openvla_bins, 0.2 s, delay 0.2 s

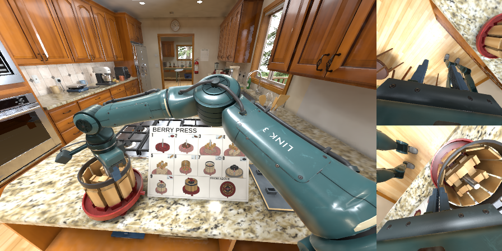R -240 166 416, -2 87 49, -80 -31 52, 4. L -512 173 214, -1 89 46, 89 -20 40, 52. Base. Camera 525, 0 -88 -48

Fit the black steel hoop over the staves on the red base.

128 128 128 128 128 128 38 128 128 128 128 128 128 121 128 128 128
